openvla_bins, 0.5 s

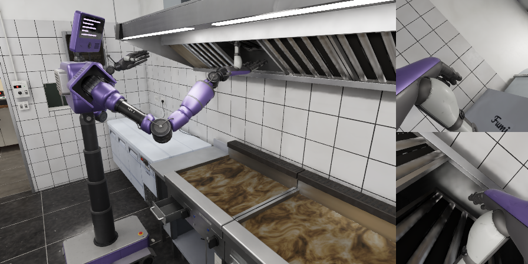R 342 -544 1602, 40 -91 -6, 77 30 57, 168, tips 27 -39 208, 42 234 188, 7 246 198, -28 236 187, -60 204 163. L -539 -733 2387, 93 -7 -35, -24 61 -75, 168, tips 26 19 216, 37 -182 218, 7 -183 219, -22 -184 213, -49 -181 180. Camera 1845, -3 -95 -32

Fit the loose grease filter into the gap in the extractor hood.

123 130 126 123 126 133 255 128 128 128 128 128 128 128 128 128 128 128 128 128 128 128 128 128 128 128 128 128 255 128 128 128 128 128 128 128 128 128 128 128 128 128 128 128
